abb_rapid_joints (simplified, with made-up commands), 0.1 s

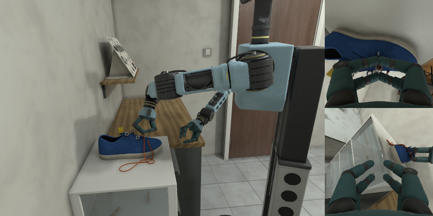R joints 25 54 -81 110 26 8 45, 356 -16 9, 36 88 -31, 63 2 78, 19, tips 19 -18 131, 19 18 131, -19 18 131, -19 -18 131. L joints 81 8 -103 66 -113 102 -86, 525 130 75, 5 56 -82, -83 -44 -35, 0, tips 19 5 109, 19 -6 109, -19 -5 108, -19 5 108. Torso joints 787. Base. Camera 112 880 500, 36 -88 -33, -93 -36 -5
T_ROB_R: MoveAbsJ [25.3,54.4,-81.4,110.1,25.8,8.2,44.7], v10, fine, tool0;
T_ROB_R: g_MoveTo 19.0;
T_ROB_R: Set_thumb [18.6,-17.6,131.2];
T_ROB_R: Set_index [18.6,17.6,131.2];
T_ROB_R: Set_middle [-18.6,17.6,131.2];
T_ROB_R: Set_ring [-18.6,-17.5,131.2];
T_ROB_L: MoveAbsJ [80.8,7.6,-102.8,66.2,-112.6,101.9,-86.0], v10, fine, tool0;
T_ROB_L: g_MoveTo 0.0;
T_ROB_L: Set_thumb [18.6,5.4,109.0];
T_ROB_L: Set_index [18.6,-6.4,109.3];
T_ROB_L: Set_middle [-18.6,-5.1,108.0];
T_ROB_L: Set_ring [-18.6,5.3,108.1];
Set_torso [787.4];
Set_base [0.0,0.0,0.0];

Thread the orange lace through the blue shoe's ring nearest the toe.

T_ROB_R: MoveAbsJ [25.4,54.4,-81.5,110.1,25.8,8.2,44.7], v10, fine, tool0;
T_ROB_R: Set_thumb [18.6,-17.2,131.2];
T_ROB_R: Set_index [18.6,17.0,131.5];
T_ROB_R: Set_middle [-18.6,17.0,131.5];
T_ROB_R: Set_ring [-18.6,-17.0,131.5];
T_ROB_L: MoveAbsJ [80.7,5.2,-103.4,62.9,-112.6,102.7,-87.1], v150, fine, tool0;
T_ROB_L: g_MoveTo 0.5;
T_ROB_L: Set_thumb [18.6,-1.7,103.4];
T_ROB_L: Set_index [18.6,4.9,100.4];
T_ROB_L: Set_middle [-18.6,4.2,100.1];
T_ROB_L: Set_ring [-18.6,-4.0,100.3];
Set_base [-0.2,-0.1,0.0];
